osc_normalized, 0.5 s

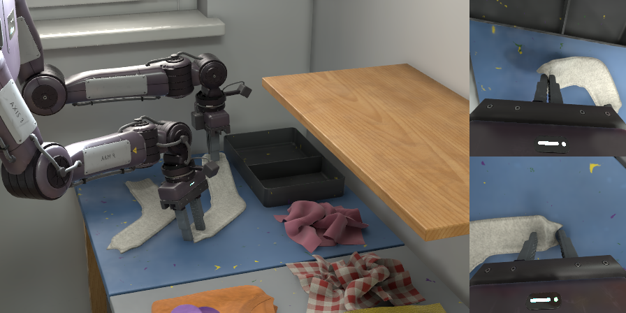R 453 51 15, 19 -13 -97, -63 -77 -3, 38. L 527 277 80, 5 1 -100, 22 -98 0, 3. Base. Camera 300 -1371 845, 15 90 -42, 99 -16 1

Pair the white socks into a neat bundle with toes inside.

[0.020, 0.021, -0.019, 0.005, -0.001, 0.001, 0.55, 0.000, 0.001, 0.000, 0.000, 0.000, 0.000, 1.00, 0.000, 0.000, 0.000]
